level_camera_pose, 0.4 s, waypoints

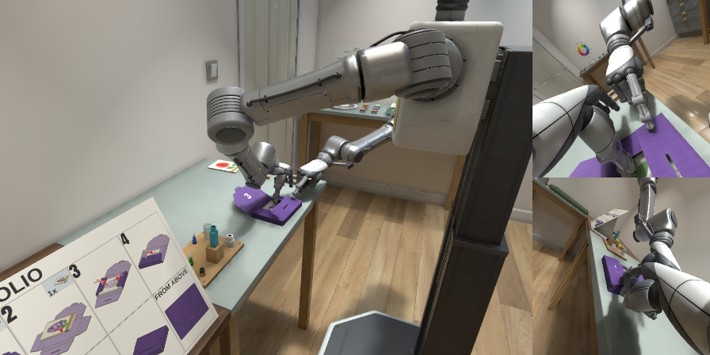R 142 585 1116, -29 94 -20, -76 -35 -55, 0, tips 27 86 102, 31 118 131, 5 43 70, -11 41 63. L 71 566 1116, 8 99 13, -48 15 -86, 66, tips 9 5 134, 16 -108 135, 7 -47 80, -11 -43 72. Base. Camera 1398, 0 41 91, 100 -1 0
R535646529471594480424465445000t500500500i500500500m500500500r500500500 L518642529508599513452515414066t500500500i500500500m500500500r500500500 B500500500

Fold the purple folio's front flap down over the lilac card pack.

R535647529472594480424466445000i499498501m500500499 L518642530507599512452514413066t500499500i500501501m500500499r499500499 B499500500
